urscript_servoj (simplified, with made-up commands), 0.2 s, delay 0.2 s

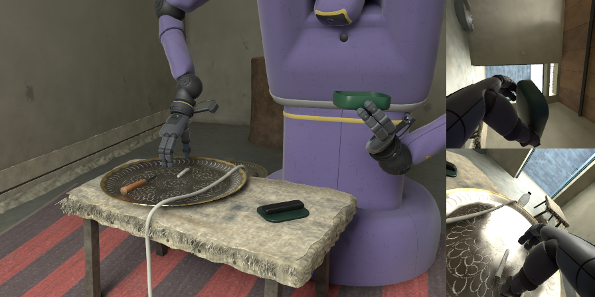R joints -19 64 -19 116 153 35 -86, 362 -394 352, 1 1 -100, 99 -12 1, 72, tips 17 -4 105, 26 84 106, 7 84 106. L joints 33 22 -69 80 48 73 85, 484 64 537, 24 -66 71, -94 -34 1, 71, tips 16 2 106, 26 -85 107, 7 -85 107. Torso joints 15. Camera 1345 117 688, -90 -35 -27, -36 93 -1
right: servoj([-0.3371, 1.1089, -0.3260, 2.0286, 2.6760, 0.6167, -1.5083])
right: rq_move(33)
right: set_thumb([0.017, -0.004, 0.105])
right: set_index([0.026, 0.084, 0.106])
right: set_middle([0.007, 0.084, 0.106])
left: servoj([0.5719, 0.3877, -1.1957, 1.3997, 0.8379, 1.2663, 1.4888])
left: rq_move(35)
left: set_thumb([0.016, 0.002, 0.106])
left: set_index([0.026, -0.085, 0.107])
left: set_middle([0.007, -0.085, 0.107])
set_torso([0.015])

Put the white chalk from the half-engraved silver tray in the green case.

right: servoj([-0.2352, 1.0319, -0.4105, 1.9362, 2.6738, 0.5872, -1.5539])
right: rq_move(31)
right: set_index([0.026, 0.083, 0.106])
left: rq_move(81)
left: set_thumb([0.020, -0.050, 0.097])
left: set_index([0.026, -0.042, 0.098])
left: set_middle([0.007, -0.060, 0.106])
